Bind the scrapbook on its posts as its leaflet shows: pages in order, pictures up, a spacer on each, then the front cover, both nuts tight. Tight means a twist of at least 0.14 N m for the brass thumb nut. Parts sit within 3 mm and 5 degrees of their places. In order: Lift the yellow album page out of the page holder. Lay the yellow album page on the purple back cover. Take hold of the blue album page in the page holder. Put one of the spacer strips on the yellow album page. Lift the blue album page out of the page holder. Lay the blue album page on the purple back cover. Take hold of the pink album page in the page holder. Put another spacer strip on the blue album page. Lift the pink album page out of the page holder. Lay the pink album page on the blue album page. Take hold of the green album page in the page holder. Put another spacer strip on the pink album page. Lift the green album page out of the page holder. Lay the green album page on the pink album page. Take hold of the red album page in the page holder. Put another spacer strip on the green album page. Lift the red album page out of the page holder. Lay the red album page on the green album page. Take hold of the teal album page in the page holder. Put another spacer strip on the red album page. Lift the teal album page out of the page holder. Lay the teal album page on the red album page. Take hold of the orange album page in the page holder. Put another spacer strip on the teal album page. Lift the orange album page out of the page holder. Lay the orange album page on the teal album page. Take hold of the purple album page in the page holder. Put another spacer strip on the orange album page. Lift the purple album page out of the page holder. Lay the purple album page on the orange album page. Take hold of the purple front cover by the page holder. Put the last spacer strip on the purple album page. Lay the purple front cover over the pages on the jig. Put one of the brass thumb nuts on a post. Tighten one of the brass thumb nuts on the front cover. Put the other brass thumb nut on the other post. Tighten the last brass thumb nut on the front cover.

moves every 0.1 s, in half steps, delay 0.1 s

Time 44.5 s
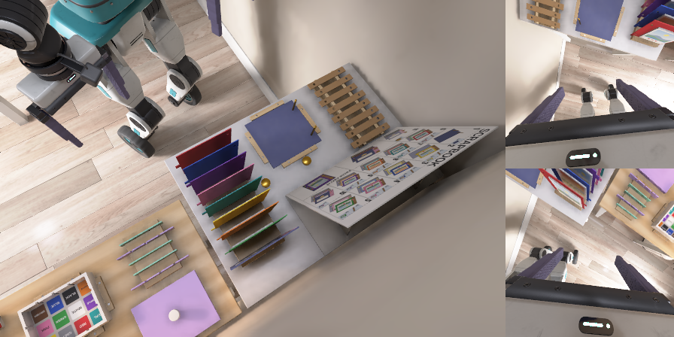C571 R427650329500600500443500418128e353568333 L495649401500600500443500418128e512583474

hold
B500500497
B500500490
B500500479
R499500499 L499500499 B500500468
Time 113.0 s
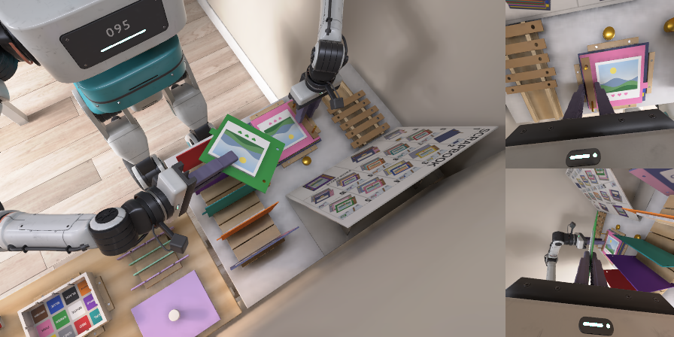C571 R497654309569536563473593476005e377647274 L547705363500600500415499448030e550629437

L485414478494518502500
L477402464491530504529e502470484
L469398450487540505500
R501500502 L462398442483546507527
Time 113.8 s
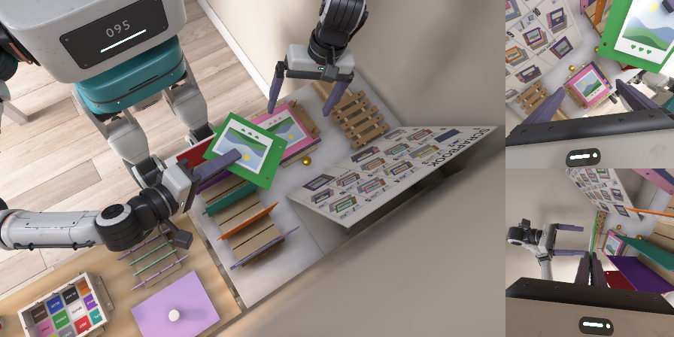C571 R499655312569536563473593476005e379647274 L533664343487598483401487502126e551619428

R549524543 L434472447481546507500
R547524542e540504508 L437492456483542507500e498498468
R534520532 L451500470490530506500
R521512520 L469500482493518505500
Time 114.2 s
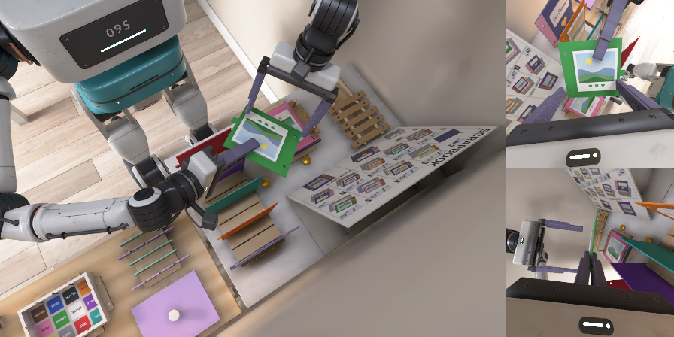C571 R509660321569536563473593476005e388649276 L519659333476594477408485536126e552617419

R510504509 L486500491494508502500
hold
hold
hold
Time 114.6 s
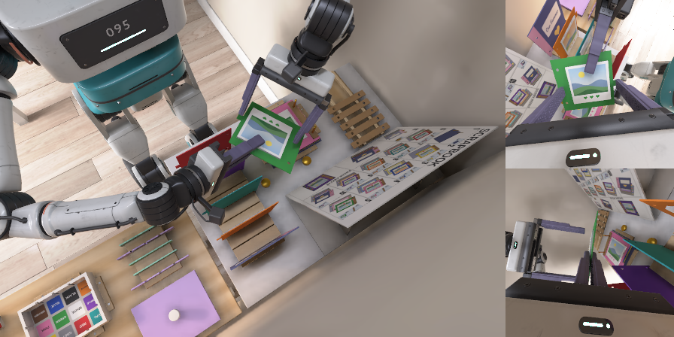C571 R511661322569536563473593476005e391650277 L516659331473593476410485542126e552617417

L497508499
L496516495
L495522493501500502500
L493522492499500503496
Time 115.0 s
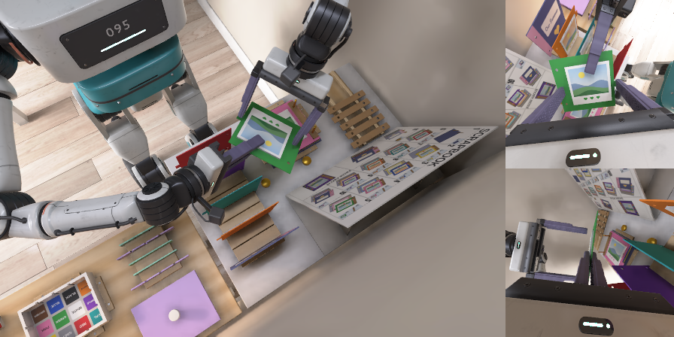C571 R511661322569536563473593476005e391650277 L516661330473593476410485542126e552618417

L493518494
L497512497500498500500
hold
hold
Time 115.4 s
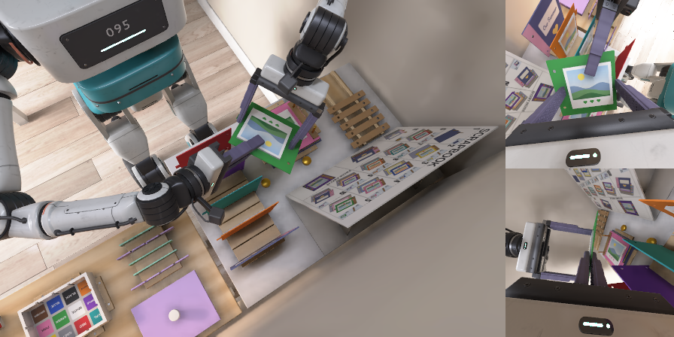C571 R511661322569536563473593476005e391650276 L515665329472593476410484541122e552620416

L500502500500500500472
hold
hold
hold
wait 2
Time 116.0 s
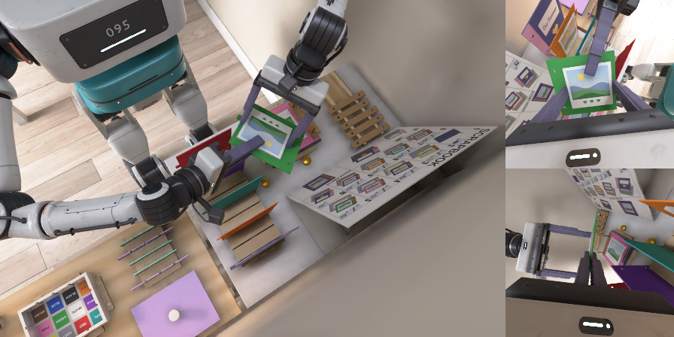C571 R511661322569537562472593476005e391650276 L515665329472593476410484541107e552620416

R501498502502500499515
hold
hold
hold
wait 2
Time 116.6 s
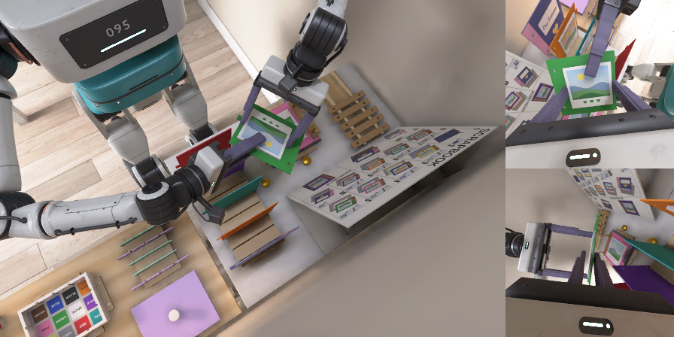C571 R511661323569536563473593476020e391650277 L515665329472593476410484541107e552620416

R493500494
R486494486
R472488477497498499500 L503500501
R457480467495496498500 L507502506
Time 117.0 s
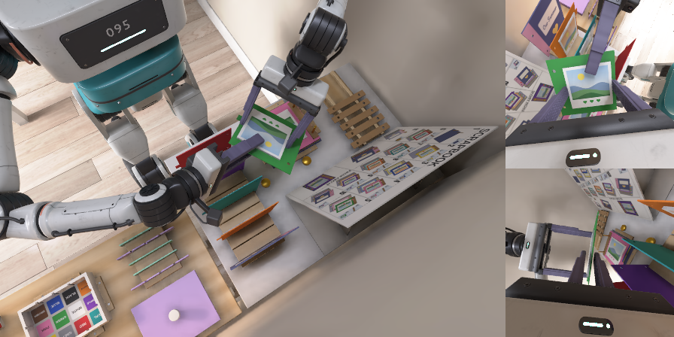C571 R510661321569536563473593477020e389650276 L515665329472593476410484541107e552620416

R446480467486490497497 L515510516502496499500
R439484477474480495500 L525522526506486498500
R439494494458468493500e487462490 L534536538511470496500
R445504513444456490500 L538548547519452493500
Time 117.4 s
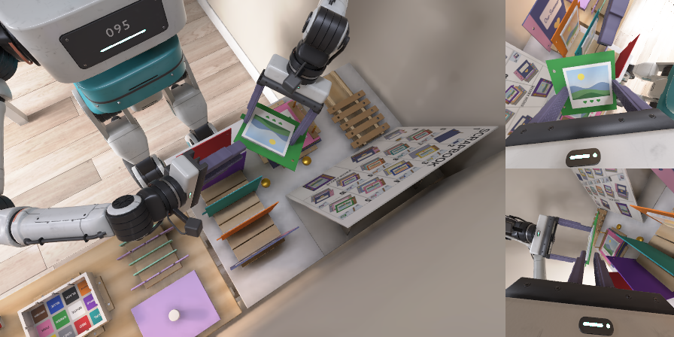C571 R499657315565541564478591464020e382647275 L518667332474594476408484536107e552621420

R449512524435448489500 L536558554526436490500
R451514528431446489500 L535566555531426490500e499498513
R452514525429446489500 L529568553531424490500
R451514524431446489500 L526564550528432489500
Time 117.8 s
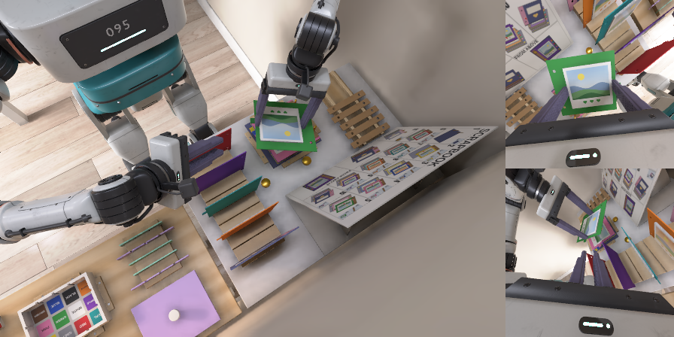C571 R487658319547565559506565424017e384638273 L526680343489598485401488490107e552622426

R456518519435450489500 L520562539522448491500
R462522517442456489500e511460500 L514554525513466495500
R471526514454464492500e506472500 L507542512507482497500
R480530508470476495500e504492500 L501528504
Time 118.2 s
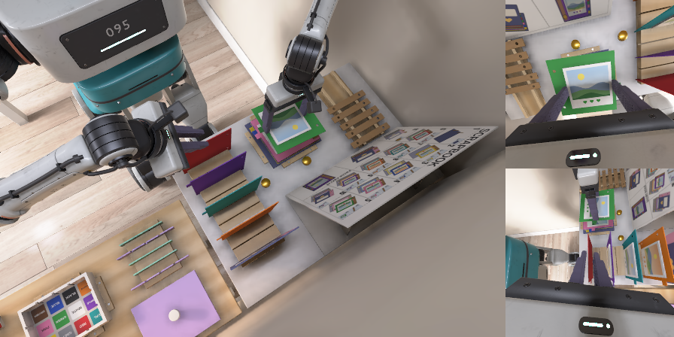C571 R478662323536586537542520411017e387628273 L530693352499600499413499450107e552624425

R491530504484488498500e502504499 L500514500499498498500
R496524501496496500500e497506499 L500504500
R499516503
hold
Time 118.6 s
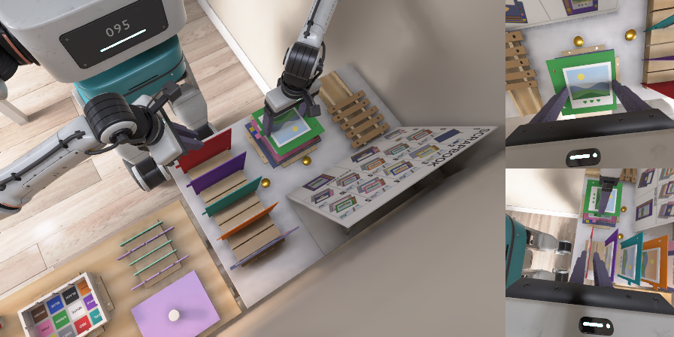C571 R475668325534590527552506415017e387628273 L531697353500600500415500447107e552625424

R500502500500500500500
hold
hold
R498508501 L500504500501500502500
R497520499 L500508500503498501500
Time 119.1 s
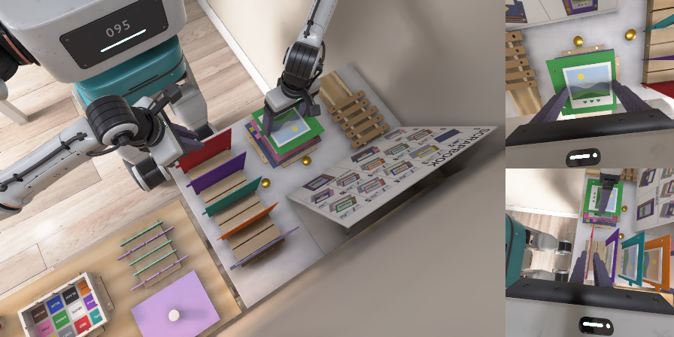C571 R475669325534590528552506415017e387628273 L531697353500600500415500447107e552625424

R496536500 L500516500
R496550501 L500524500
R497554503 L500536500
R498550501 L500542500
